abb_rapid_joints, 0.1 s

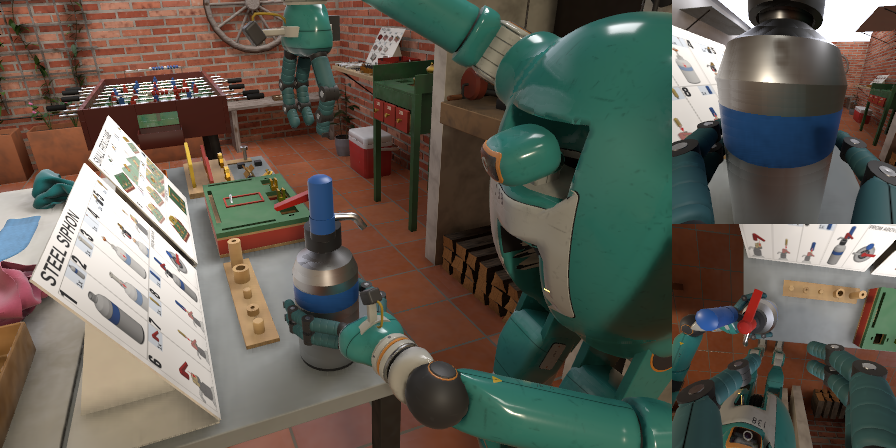R joints 126 50 -86 88 119 -93 142, 452 -70 357, 1 -1 -100, 22 -98 1, 50, tips 0 -34 145, 12 33 147, -12 33 147. L joints 23 22 -20 95 -73 46 -169, 459 -10 96, 29 -96 0, -96 -29 0, 107, tips 0 63 145, 12 -61 147, -12 -62 147. Torso joints 476. Base. Camera 592 561 501, -23 -87 -43, -96 28 -4
T_ROB_R: MoveAbsJ [125.7,49.5,-86.4,88.1,119.4,-92.7,141.5], vmax, fine, tool0;
T_ROB_R: g_MoveTo 50.0;
T_ROB_R: Set_thumb [0.0,-34.2,145.1];
T_ROB_R: Set_index [11.5,33.0,146.8];
T_ROB_R: Set_middle [-11.5,32.9,146.5];
T_ROB_L: MoveAbsJ [22.5,21.7,-20.5,94.9,-73.2,45.8,-168.6], vmax, fine, tool0;
T_ROB_L: g_MoveTo 107.2;
T_ROB_L: Set_thumb [0.0,62.8,145.1];
T_ROB_L: Set_index [11.5,-61.5,146.6];
T_ROB_L: Set_middle [-11.5,-61.5,146.5];
Set_torso [476.4];
Set_base [0.0,0.0,0.0];

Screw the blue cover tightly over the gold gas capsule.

T_ROB_R: MoveAbsJ [125.2,52.4,-86.2,90.4,119.2,-93.2,141.0], vmax, fine, tool0;
T_ROB_R: g_MoveTo 55.1;
T_ROB_R: Set_thumb [0.0,-36.6,145.2];
T_ROB_R: Set_index [11.5,35.5,146.8];
T_ROB_R: Set_middle [-11.5,35.9,146.6];
T_ROB_L: MoveAbsJ [20.3,23.7,-18.5,96.5,-71.3,47.7,-169.6], vmax, fine, tool0;
T_ROB_L: g_MoveTo 112.7;
T_ROB_L: Set_thumb [0.0,63.8,145.1];
T_ROB_L: Set_index [11.5,-62.5,146.6];
T_ROB_L: Set_middle [-11.5,-62.5,146.5];
